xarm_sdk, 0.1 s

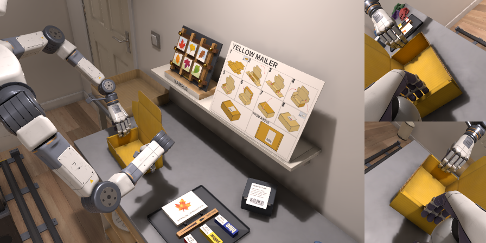R 484 -168 901, 2 2 -100, 6 100 2, 43, tips 15 16 124, 21 75 125, 4 74 124, -12 77 122, -28 80 109. L 500 130 894, 1 0 -100, 6 100 0, 50, tips 15 -14 124, 21 -79 126, 4 -79 125, -12 -80 122, -27 -82 109. Base. Camera -53 -1118 1899, 49 65 -58, 79 -61 -1
right.set_servo_cartesian([484.1, -167.6, 900.8, 178.8, 1.1, 176.8])
right.set_gripper_position(383)
right.move_thumb(15.1, 16.2, 124.5)
right.move_index(20.9, 75.2, 125.5)
right.move_middle(4.3, 73.8, 124.4)
right.move_ring(-12.5, 77.1, 121.6)
right.move_little(-27.6, 79.9, 109.3)
left.set_servo_cartesian([499.8, 130.4, 894.4, -179.9, 0.4, 176.5])
left.set_gripper_position(443)
left.move_thumb(15.2, -14.2, 124.4)
left.move_index(21.4, -79.2, 125.6)
left.move_middle(3.9, -79.3, 125.2)
left.move_ring(-12.5, -80.0, 121.8)
left.move_little(-27.2, -81.9, 109.0)
base.move(0.0, 0.0, 0.0)

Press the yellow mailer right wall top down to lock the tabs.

right.set_servo_cartesian([482.8, -166.0, 900.8, 180.3, 0.1, 176.9])
right.set_gripper_position(461)
right.move_thumb(15.3, 16.6, 124.5)
right.move_index(21.0, 81.3, 125.9)
right.move_middle(3.3, 84.8, 127.4)
right.move_ring(-12.5, 78.9, 122.6)
right.move_little(-27.4, 79.6, 109.6)
left.set_servo_cartesian([501.6, 131.3, 893.3, -179.9, 0.3, 176.5])
left.set_gripper_position(445)
left.move_thumb(15.4, -14.2, 124.8)
left.move_index(21.5, -79.0, 125.6)
left.move_middle(4.1, -79.8, 125.8)
left.move_ring(-12.4, -80.1, 121.6)
left.move_little(-27.2, -82.1, 108.8)
base.move(0.0, 0.1, 0.0)
